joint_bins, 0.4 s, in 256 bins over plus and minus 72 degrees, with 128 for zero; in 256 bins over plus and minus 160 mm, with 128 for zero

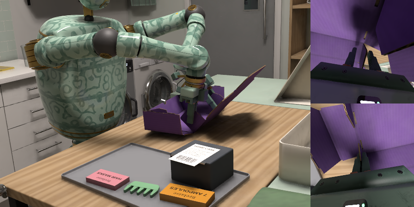R joints 111 1 -120 54 -87 95 -169, 580 -43 50, -14 -3 -99, -9 100 -1, 2. L joints 122 33 -132 118 -152 71 -91, 559 180 42, 62 7 -78, -10 99 0, 34. Torso joints 265. Base. Camera 1247 -1114 459, -58 77 -26, 80 59 -6

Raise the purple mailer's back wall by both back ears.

128 128 128 128 128 128 128 1 129 128 128 131 126 130 130 79 128 128 128 128
